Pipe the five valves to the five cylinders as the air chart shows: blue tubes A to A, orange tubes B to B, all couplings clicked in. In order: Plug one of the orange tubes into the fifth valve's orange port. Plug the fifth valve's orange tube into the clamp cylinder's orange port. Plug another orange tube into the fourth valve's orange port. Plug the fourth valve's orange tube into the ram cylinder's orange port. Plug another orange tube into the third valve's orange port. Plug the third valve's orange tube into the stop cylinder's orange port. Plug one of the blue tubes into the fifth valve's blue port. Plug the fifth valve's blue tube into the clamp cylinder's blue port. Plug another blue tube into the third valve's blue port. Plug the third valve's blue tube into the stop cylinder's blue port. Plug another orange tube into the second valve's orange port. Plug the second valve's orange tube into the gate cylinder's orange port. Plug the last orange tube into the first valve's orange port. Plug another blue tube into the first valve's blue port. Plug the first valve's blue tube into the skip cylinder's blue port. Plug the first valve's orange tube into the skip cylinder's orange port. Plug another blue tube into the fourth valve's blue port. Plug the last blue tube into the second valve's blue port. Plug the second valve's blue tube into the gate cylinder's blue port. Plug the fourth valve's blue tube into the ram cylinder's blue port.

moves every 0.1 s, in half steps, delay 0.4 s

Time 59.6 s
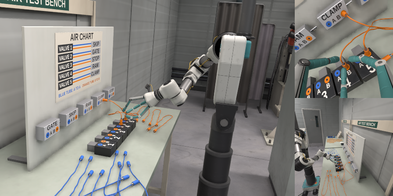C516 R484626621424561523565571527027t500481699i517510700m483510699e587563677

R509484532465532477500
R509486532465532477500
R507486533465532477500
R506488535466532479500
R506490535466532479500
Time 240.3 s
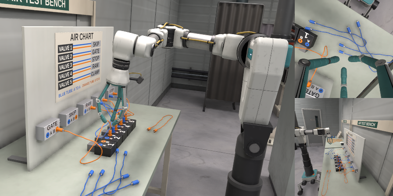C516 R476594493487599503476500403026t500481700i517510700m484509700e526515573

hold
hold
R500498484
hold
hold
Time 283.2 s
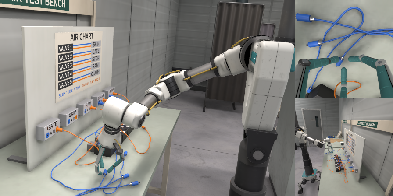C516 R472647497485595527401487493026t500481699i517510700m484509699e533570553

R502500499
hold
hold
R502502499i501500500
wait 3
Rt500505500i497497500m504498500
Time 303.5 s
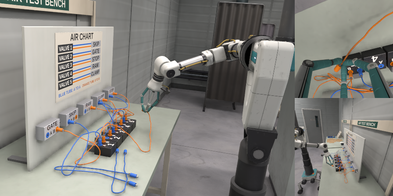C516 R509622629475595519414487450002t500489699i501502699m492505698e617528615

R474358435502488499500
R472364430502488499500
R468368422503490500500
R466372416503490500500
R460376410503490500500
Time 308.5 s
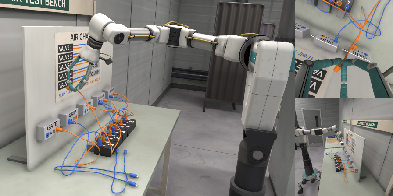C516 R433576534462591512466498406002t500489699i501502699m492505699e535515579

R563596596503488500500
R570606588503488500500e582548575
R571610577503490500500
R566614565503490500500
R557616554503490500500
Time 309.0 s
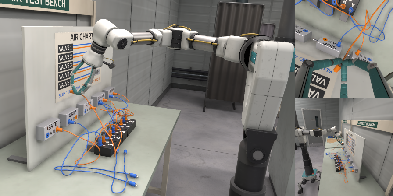C516 R437582541461591512468499405002t500489699i501502699m492505699e541519586

R528606545503490500500
R500592537501490502500
R474566528
R463544518
R471522509
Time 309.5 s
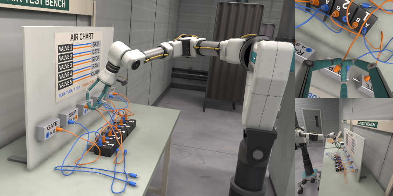C516 R449604557460591511475500403002t500489699i501502699m492505699e555528598

hold
hold
hold
hold
hold
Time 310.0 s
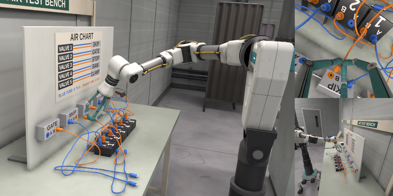C516 R446618563459591509479501402002t500489699i501502699m492505699e556535598

hold
R502498499
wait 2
R491498502500500497500e489492493
R480498504500498494500
R471496506499498493500
R467496504499498493500
R474496504
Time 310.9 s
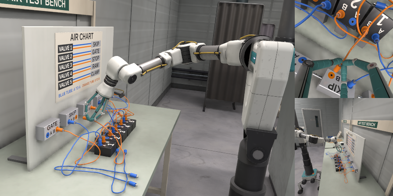C516 R445618563459591509479501402002t500489699i501502699m492505698e555535597

R479496503
R483496501
R486496502
hold
R496498498
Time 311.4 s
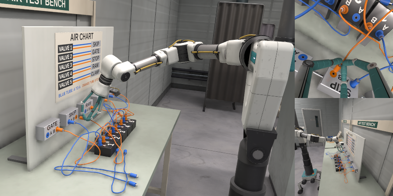C516 R440619565463592509480501402002t500489699i501502699m492505698e550533594

Rt500508497i491493495m508495497
Rt500509497i489493495m509494496
Rt500510497i488492494m510494496
Rt500511496i487491493m512493495
R500496497501500502500t500512496i485490493m513492495
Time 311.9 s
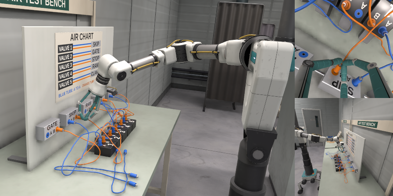C516 R438619565463592508480501402002t500489699i501502699m492505698e549534592

R500498497503500510500t500513495i484489492m514491494
R500498497504500520500t500514495i483489491m515491493
R494498500504500520500t500509497i488492494m509494496
R487494500t500506498i492494496m506497498
R481490503
R477490501m506496498
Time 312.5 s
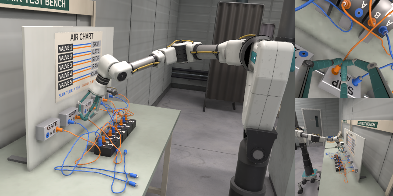C516 R437619565461592509480501402001t500490699i501501699m493504698e549534593

Rt500508498i490493496m507495498
Rt500509497i489492495m508494497
Rt500510497i487492494m509494496
R490494501t500507498i490494496m505496498
hold
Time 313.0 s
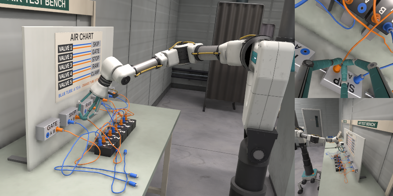C516 R436618566455589510480501402002t500489699i502502699m493505698e551536594

hold
R497496500
R503498497
R507498496
R510500497
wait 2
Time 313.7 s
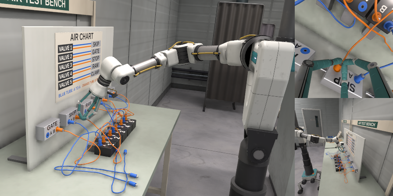C516 R435618566455589510480501402001t500489699i502502700m496504698e550536594

hold
hold
Rt500504498i496497497m501499499
Rt500497499i507504499m495502500
Rt500492500i514508500m490505501
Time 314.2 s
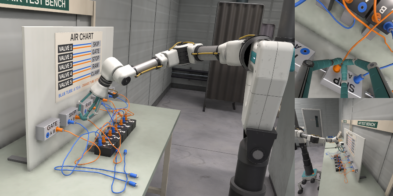C516 R436618566454588510480501402001t500489699i502501700m494504698e552536595

Rt500491501i516508501
Rt500494501
Rt500499500i503502500
hold
Ri499499500
hold
R503494497
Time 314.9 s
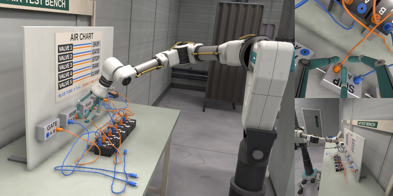C516 R436619566454588510480501402026t500480700i517510700m484509699e552536595

R510484494
R522472492
R538464486e523478520
R550464481
R559472476499508498500
R563482472496520498500
R565490471493534498500
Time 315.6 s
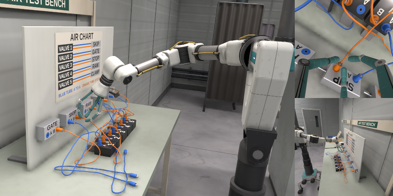C516 R438616565454588510480501402025t500481699i517510700m484509699e553535595

R565496471492544499500
R566502470492550499500
R566506470492552499500
R563510470490552498500
R562512471489552499500
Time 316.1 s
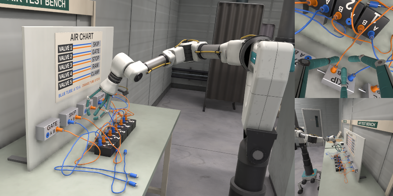C516 R449612561456589513469499405025t500481699i517509700m484509699e558533599

R562516471489554499500
R562518471489554499500e495514494
R562520471490554498500e494516492
R560522472490554498500
R559524473490552498500
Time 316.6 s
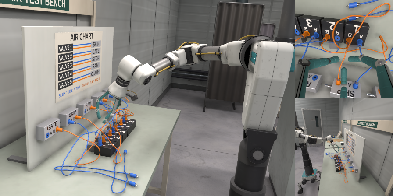C516 R462615556462590521439493421025t500481699i517509700m484509699e558536599

R556528473489552499500
R556532473490552498500
R555534475492554499500
R550538476492554499500
R549542477490552501500
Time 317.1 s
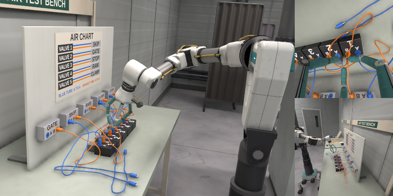C516 R474619552472592527415489449025t500481699i517509700m484509699e557540598

R541546481492546499500e502528493
R532548486492538499500
R521536490494526500500
hold
hold
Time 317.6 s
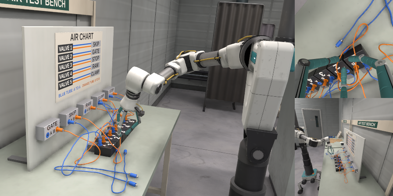C516 R485627548482594529402487483025t500481699i517509700m484509699e557547596

hold
hold
R500516497
R499536496
R498554494
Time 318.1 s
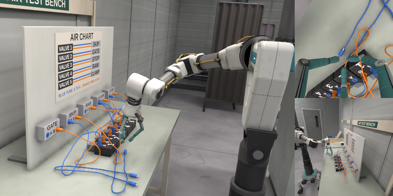C516 R488633546487595528401487498025t500481699i517509700m484509699e557550595

R498560494
R499560496
R500558497
R500550497500498500500
R502540499
R503526497
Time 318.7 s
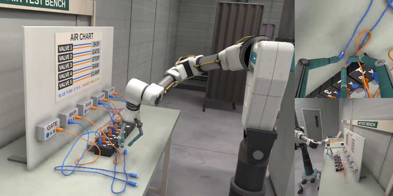C516 R488640546487595528401487498025t500481699i517509700m484509699e557554593

hold
hold
hold
R500502497t500502500i497498500m502499500
Rt500504500i495497500m504498500
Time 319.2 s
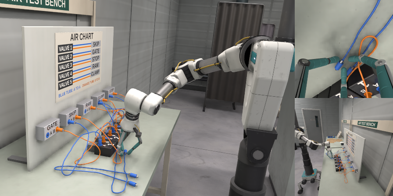C516 R488650546487595528401487497025t500481699i517509700m484509699e557558591

R502504499t500504500e497496500
R502504499t500504500i496497500m504498500
Rt500504500i496497500m504498500
Rt500504500m504497500
Rt500499500i497497500m499500500
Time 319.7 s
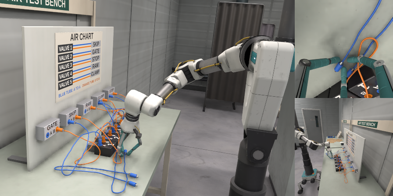C516 R488650546487595528401487497019t500484699i512508699m486508699e557559591

Ri496498500
Ri496498500
Ri496498500
Rt500498501i496497500
Ri496497500
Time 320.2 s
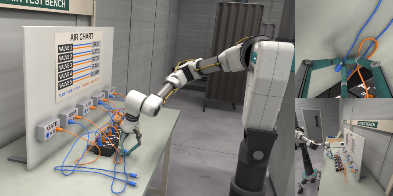C516 R488651546487595528401487497011t500487699i507504699m488508700e557558591

R502496499i496497500
R502490499t500501500i496497498m505497499
R502480499t500509497i487492493m514491495
R502466499t500517494i479487488m522487490
R500448497t500513496i483490492m514491494
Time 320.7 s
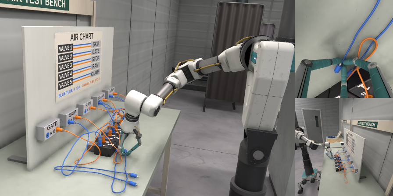C516 R488651546487595528401487497008t500487699i503502700m487508700e557558591

R500432497t500506499i491495496m503498499
R500420497t500505499i492495497m501499500
R502416496i491495496m502498499
R500436497t500506498i491494496m503498499
R503462497
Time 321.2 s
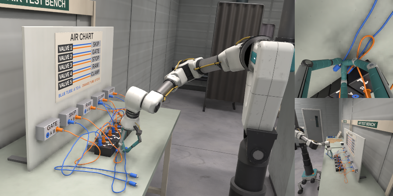C516 R488646546487595527401487497000t500489698i501501699m496503697e557557592

hold
hold
hold
hold
Rm504497499
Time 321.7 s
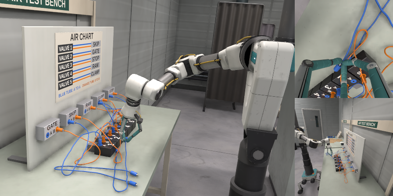C516 R488634546487595527401487497000t500489699i501501699m495504697e557552594

R502486499500504503500e505486509
R503466503494510508500e518482518
R505446512487518516500e540476534
R507436520480526523500e563476546
R510436531475530526500
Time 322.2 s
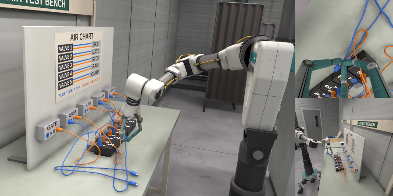C516 R488633546487595528401487497000t500489699i501501699m495503697e557551594

R510440539474534528500
R510448549473534531500
R510456555473534531500
R509464560473534531500
R509468563473534531500
